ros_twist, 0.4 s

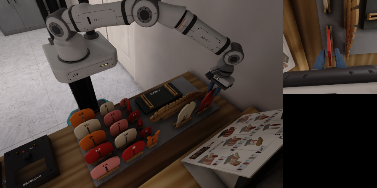R 609 496 922, 0 0 -100, -100 1 0, 24. Base. Camera 853 -107 1495, -55 38 -74, 55 84 3

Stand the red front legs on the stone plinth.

twist: {linear: {x: 0.000, y: 0.000, z: -0.001}, angular: {x: 0.00, y: 0.00, z: 0.00}}
gripper: {position: 0.000}
cmd_vel: {linear: {x: 0.000, y: 0.000}, angular: {z: 0.000}}
